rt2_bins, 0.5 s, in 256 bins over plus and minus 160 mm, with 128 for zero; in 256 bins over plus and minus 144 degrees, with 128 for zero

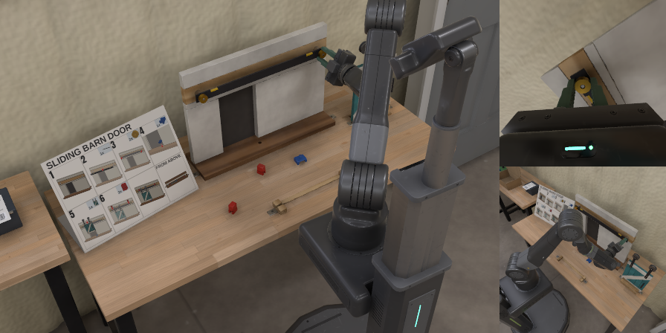R 664 -252 300, 100 8 0, -3 46 -89, 26. Base. Camera -846 713 1430, 68 -30 -67, -44 -90 -4

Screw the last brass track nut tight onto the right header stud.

0 128 128 128 138 129 128 159 128 128 128
